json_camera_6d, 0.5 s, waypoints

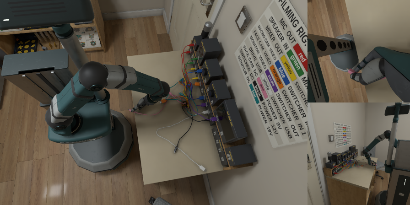R -112 44 1005, -77 62 15, 13 -7 99, 0, tips 18 36 124, 16 57 125, 7 45 63. Base. Camera 996, 4 -38 -92
{"arm": {"position": [-0.112, 0.044, 1.005], "rotation": [-0.625, -0.780, 0.026, 0.130, -0.071, 0.989], "gripper": 0.000, "thumb": [0.018, 0.036, 0.124], "index": [0.016, 0.057, 0.125], "middle": [0.007, 0.045, 0.063]}, "base": [0.000, 0.000, 0.000]}

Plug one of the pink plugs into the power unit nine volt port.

{"arm": {"position": [-0.112, 0.044, 1.005], "rotation": [-0.625, -0.780, 0.026, 0.129, -0.070, 0.989], "gripper": 0.000, "thumb": [0.019, 0.046, 0.121], "index": [0.017, 0.046, 0.122], "middle": [0.007, 0.044, 0.063]}, "base": [-0.055, 0.000, 0.000]}
